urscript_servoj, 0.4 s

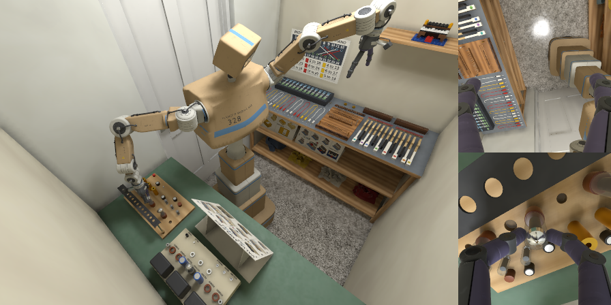R joints 81 126 -143 94 -29 1 -103, -76 -611 112, 0 0 -100, -94 35 0, 21, tips 0 -17 145, 0 20 146. L joints 147 2 146 43 -45 114 -163, 388 435 696, 0 0 -100, 0 -100 0, 126, tips 0 75 146, 0 -74 147. Torso joints 675. Base. Camera 796 -578 1227, -56 37 -74, 61 79 -7
servoj([1.4195, 2.1974, -2.5018, 1.6435, -0.5135, 0.0232, -1.7999]) # right
rq_move(212) # right
set_thumb([0.000, -0.017, 0.145]) # right
set_index([0.000, 0.020, 0.146]) # right
servoj([2.5663, 0.0321, 2.5447, 0.7577, -0.7835, 1.9860, -2.8415]) # left
rq_move(0) # left
set_thumb([0.000, 0.075, 0.146]) # left
set_index([0.000, -0.074, 0.147]) # left
set_torso([0.675])
set_base([0.000, 0.000, 0.0000])

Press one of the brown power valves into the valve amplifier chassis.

servoj([1.1728, 2.2720, -2.1119, 1.9055, -0.6911, -0.0038, -1.6580]) # right
rq_move(242) # right
set_thumb([0.000, 0.018, 0.122]) # right
set_index([0.000, -0.032, 0.107]) # right
servoj([2.5652, 0.0321, 2.5455, 0.7577, -0.7846, 1.9856, -2.8418]) # left
set_base([0.000, 0.000, 0.0001])
